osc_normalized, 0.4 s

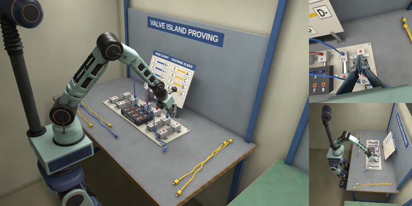R 621 -93 137, 51 5 -86, 11 -99 1, 0. Base. Camera -257 -981 899, 56 67 -48, 77 -63 2

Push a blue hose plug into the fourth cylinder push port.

[-0.162, -0.123, 0.009, -0.031, 0.299, 0.091, 0.57, 0.000, 0.000, 0.000]
